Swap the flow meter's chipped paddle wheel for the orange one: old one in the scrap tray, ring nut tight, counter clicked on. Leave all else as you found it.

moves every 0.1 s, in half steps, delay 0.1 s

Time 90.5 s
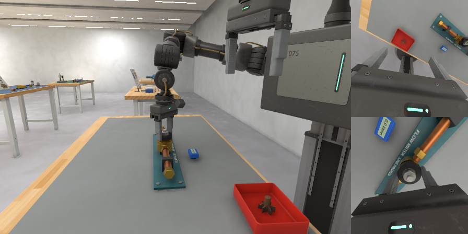C515 R488568428500600500436500423056e497477484 L536506350500600500459500591110e599413333

R501498498500612500500
R501498498500614500500e498512503
R501498498500614500500e501494496
R501498498500612500500e502486497
R500498500500612500500
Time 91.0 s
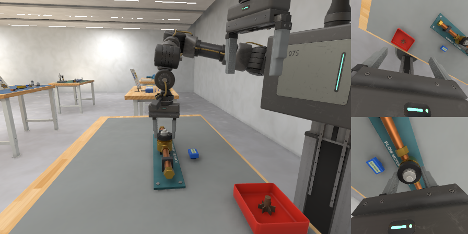C515 R489569428500600500401500517056e497477483 L536506350500600500459500591110e599413333

R500498500500614500500e499506502
R498498499500608500500
R498498499500568500500
R498498499500524500500
hold
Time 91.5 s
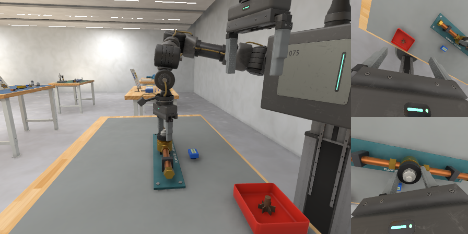C515 R489569428500600500453500588056e496478483 L536506350500600500459500591110e599412333

hold
R498498499500496500511
R498500499500484500500
R500500500500448500500
R502500501500412500500e502488497
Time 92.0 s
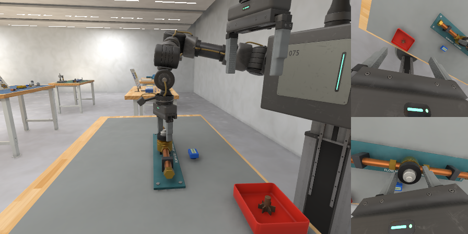C515 R488568427500600500450500587067e496478483 L536506350500600500459500591110e599412333

R500500500500394500500
R500500500500390500500
R500500500500390500500e502486497
R500500500500390500500
R500500500500390500500
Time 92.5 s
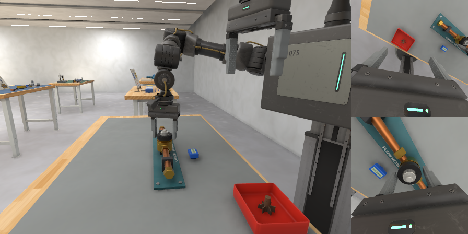C515 R489569428500600500401500513067e497475483 L536506350500600500459500591110e599412333

R500500500500390500500e503488492
R500498500500388500500
R502498501500388500500
R502500501500390500500e503486495
R500500500500390500500
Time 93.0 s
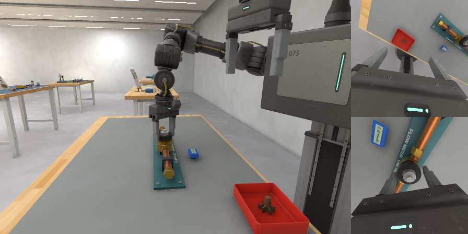C515 R489569428500600500437500422067e497472482 L536506350500600500459500591110e599413333

R501498498500390500500
R500500500500390500500
R500500500500390500500e498506503
R500500500500390500500
R500500500500390500500
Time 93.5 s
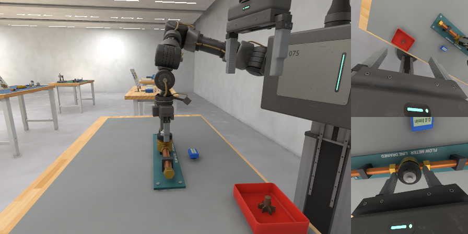C515 R489569428500600500533500405067e498470480 L536506350500600500459500591110e599413333

R500500500500390500500
R500498500498390499500e501504503
R500498500498392499500
R500500500500390500500
R500500500500396500481
